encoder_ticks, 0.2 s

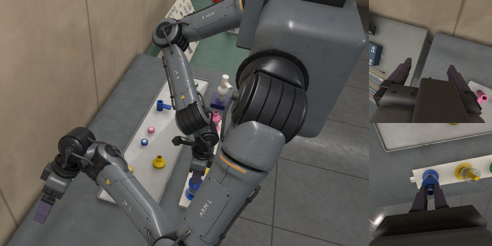R joints 63 -2 -123 110 -69 -36 23, 156 1 112, 1 0 -100, 0 -100 0, 21. L joints 12 29 -34 106 32 -95 8, 502 298 221, 33 35 -88, 16 -94 -31, 94. Torso joints 651. Base. Camera 100 701 1010, 12 -72 -68, -96 -25 9
2766,2027,644,3301,1265,1634,2313,21,2182,2382,1659,3253,2415,968,2144,94,651,0,0,2048

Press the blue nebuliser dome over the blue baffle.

2758,2029,636,3287,1281,1629,2294,0,2183,2382,1659,3253,2415,968,2144,94,651,0,0,2048
